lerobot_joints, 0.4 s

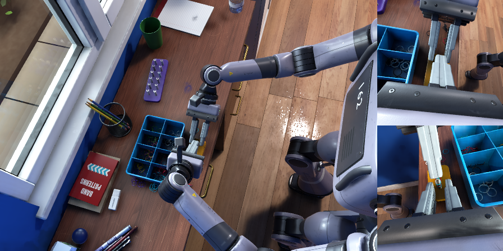R joints 38 5 -32 66 -106 72 -69, 507 29 778, 1 83 -55, 100 -1 0, 22. L joints 40 21 -38 75 -96 74 -65, 505 58 799, 0 -78 -62, -100 0 -1, 0. Torso joints 324. Camera 349 366 1730, 19 -36 -91, -95 -29 -8
{"right_j1.pos": 37.6, "right_j2.pos": 5.1, "right_j3.pos": -32.2, "right_j4.pos": 65.6, "right_j5.pos": -105.8, "right_j6.pos": 71.5, "right_j7.pos": -69.0, "right_grip.pos": 23, "left_j1.pos": 40.5, "left_j2.pos": 20.7, "left_j3.pos": -37.8, "left_j4.pos": 75.1, "left_j5.pos": -96.1, "left_j6.pos": 74.3, "left_j7.pos": -65.2, "left_grip.pos": 0, "t1.pos": 324.3}

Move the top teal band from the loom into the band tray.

{"right_j1.pos": 37.6, "right_j2.pos": 5.0, "right_j3.pos": -32.6, "right_j4.pos": 65.0, "right_j5.pos": -106.3, "right_j6.pos": 71.6, "right_j7.pos": -69.0, "right_grip.pos": 23, "left_j1.pos": 41.2, "left_j2.pos": 21.0, "left_j3.pos": -37.7, "left_j4.pos": 76.3, "left_j5.pos": -95.9, "left_j6.pos": 74.9, "left_j7.pos": -63.7, "left_grip.pos": 0, "t1.pos": 324.0}
